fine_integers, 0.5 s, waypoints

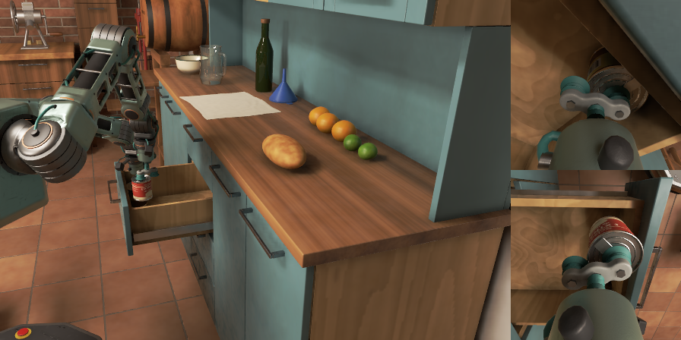R 561 -79 703, -1 0 -100, -87 49 1, 0. L 700 77 574, 7 -2 -100, 26 96 -1, 40. Camera -538 -982 1319, 84 39 -39, 43 -90 2
56083,-7949,70279,15812,-27050,-29,0,70003,7700,57441,4063,30441,-232,4000

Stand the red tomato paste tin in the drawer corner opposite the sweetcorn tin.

55838,-7491,60223,15879,-27156,271,0,69990,7375,65545,4049,30442,-446,4000
